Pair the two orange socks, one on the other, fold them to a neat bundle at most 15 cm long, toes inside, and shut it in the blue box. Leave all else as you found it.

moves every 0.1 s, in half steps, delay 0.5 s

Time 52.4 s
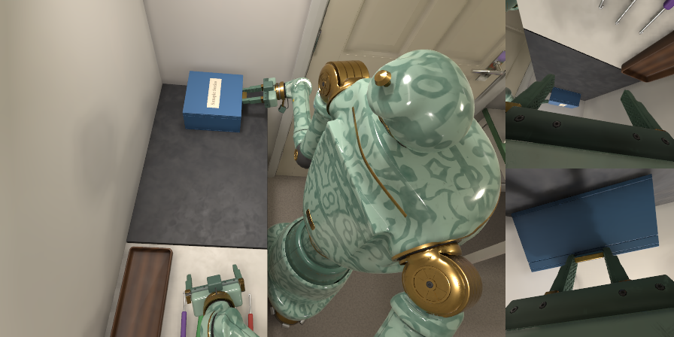C560 R514732461405530502498500400044e568718388 L495717293484574565403499477110e567690224

R500518500
R500516500
hold
hold
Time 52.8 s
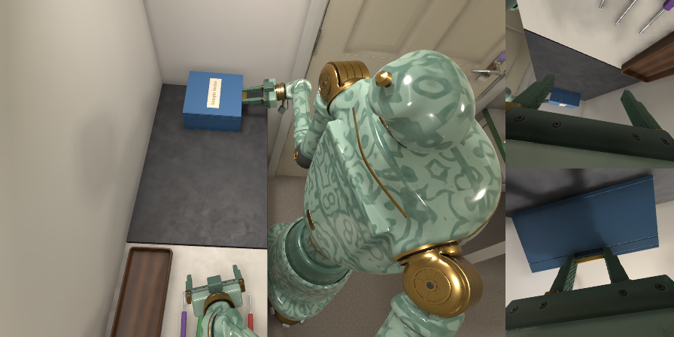C560 R514732461404528502498500400044e568718388 L495718293484574565403499477110e567690224

hold
hold
R503510501499500496520
hold
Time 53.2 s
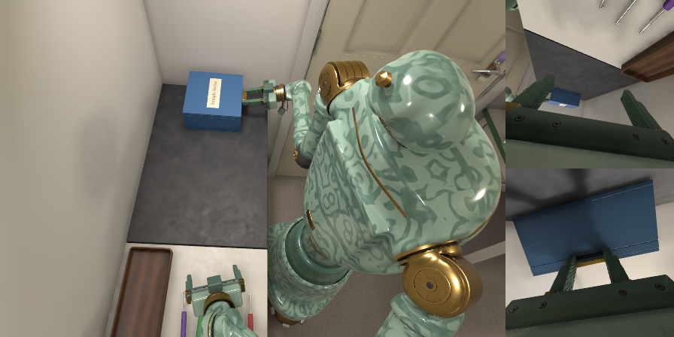C560 R514734461404528502498500400044e568718388 L495718293484574565403499477110e567690224

R501500502e481500501
Re464498502
R504496499500500500509e468498502
R521490498e506500500
R533486497e528502500
R525490498e509500501
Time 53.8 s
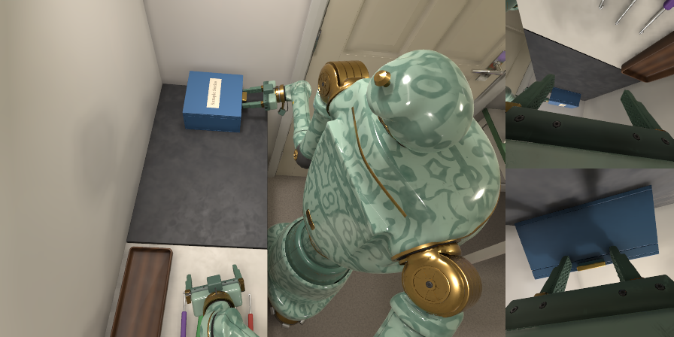C560 R514735461404529501498499400064e567718388 L495718293484574565403499477110e567690224

Re478498505
R504492499500500500512e473498502
R523466488e501500493
R539444480e515500490
